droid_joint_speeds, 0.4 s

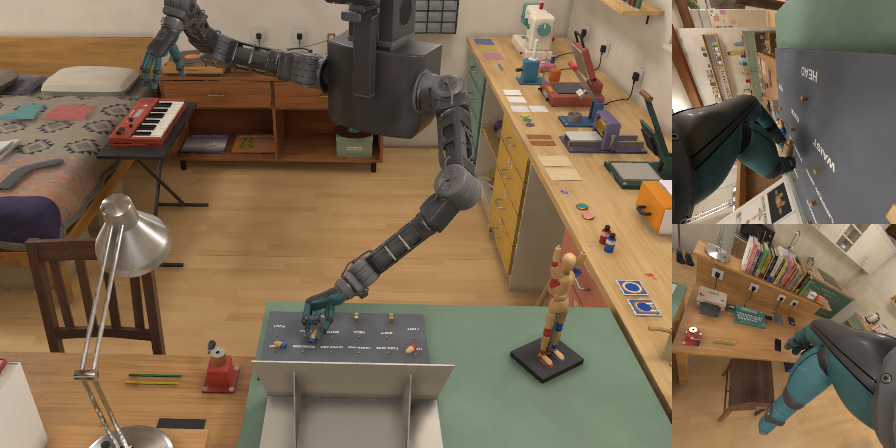R joints 107 79 -67 104 -93 94 -156, 478 -434 609, 0 0 -100, 100 0 0, 96, tips 15 -12 123, 21 106 124, 4 106 125, -13 107 122. L joints 63 32 -117 75 -43 -30 65, 631 148 32, 80 23 -55, -28 96 0, 4, tips 15 -32 124, 16 -58 125, 6 -43 70, -10 -41 62. Torso joints 765. Base. Camera 1711 886 1186, -73 -45 -52, -52 85 0

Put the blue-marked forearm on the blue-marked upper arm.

[0.00, 0.00, 0.00, 0.00, 0.00, 0.00, 0.00, 0.00, 0.000, 0.000, 0.000, 0.000, 0.000, 0.000, 0.000, 0.000, 0.000, 0.000, 0.000, 0.000, 0.09, 0.07, -0.01, 0.15, 0.14, -0.01, -0.14, 1.00, 0.000, 0.000, 0.000, 0.000, 0.000, 0.000, 0.000, 0.000, 0.000, 0.000, 0.000, 0.000, 0.000, 0.000, 0.000, 0.000]
